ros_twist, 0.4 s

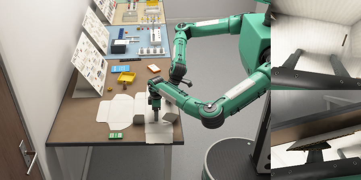R 570 37 22, 30 12 -95, 1 99 13, 0. L 639 156 15, 0 0 -100, 1 100 0, 80. Base. Camera 657 1409 1075, 6 -81 -58, -100 -4 -5

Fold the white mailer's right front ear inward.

right_twist: {linear: {x: 0.093, y: -0.039, z: 0.009}, angular: {x: -0.09, y: 0.18, z: 0.00}}
right_gripper: {position: 0.000}
left_twist: {linear: {x: 0.000, y: 0.001, z: 0.000}, angular: {x: 0.00, y: 0.00, z: 0.00}}
left_gripper: {position: 0.080}
cmd_vel: {linear: {x: 0.000, y: 0.000}, angular: {z: 0.000}}
